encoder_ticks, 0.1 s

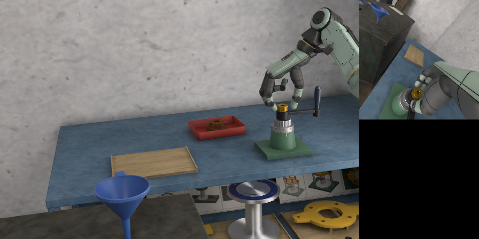R joints -6 11 108 37 -104 -60, 513 169 148, 0 0 -100, 18 98 0, 35, tips 19 29 149, 31 83 150, 8 83 149, -13 48 80. Torso joints 780. Camera -846 583 584, 95 -7 -32, -10 -99 -6
1981,2177,3280,2464,860,1371,35,19,29,149,31,83,150,8,83,149,-13,48,80,780

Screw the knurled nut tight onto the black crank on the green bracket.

1966,2169,3293,2459,864,1385,35,19,28,149,31,83,150,8,84,149,-13,48,80,780
